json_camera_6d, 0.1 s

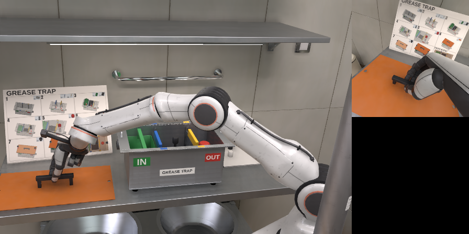R -435 210 1303, -40 88 27, -24 -38 89, 10, tips 21 51 176, 33 83 178, 8 83 178, -15 61 80, -31 59 72. Base. Camera 761, 5 -92 -38
{"arm": {"position": [-0.435, 0.210, 1.303], "rotation": [-0.884, -0.296, -0.361, -0.238, -0.380, 0.894], "gripper": 0.010, "thumb": [0.021, 0.051, 0.176], "index": [0.033, 0.083, 0.178], "middle": [0.008, 0.083, 0.178], "ring": [-0.015, 0.061, 0.080], "little": [-0.031, 0.059, 0.072]}, "base": [0.000, 0.000, 0.000]}

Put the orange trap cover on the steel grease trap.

{"arm": {"position": [-0.435, 0.183, 1.291], "rotation": [-0.882, -0.299, -0.364, -0.239, -0.382, 0.893], "gripper": 0.000, "thumb": [0.024, 0.077, 0.166], "index": [0.031, 0.070, 0.173], "middle": [0.008, 0.071, 0.172], "ring": [-0.014, 0.060, 0.080], "little": [-0.031, 0.059, 0.072]}, "base": [0.000, 0.000, 0.000]}
